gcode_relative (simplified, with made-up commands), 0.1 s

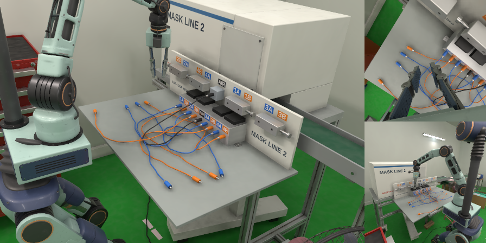R 504 204 190, 6 7 -100, 81 -59 0, 29. Base. Camera -151 -991 696, 48 73 -48, 85 -53 5

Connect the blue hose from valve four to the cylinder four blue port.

G91 G1 X-7.3 Y13.2 Z-5.3 A0.0 B0.2 C4.0 S29.5
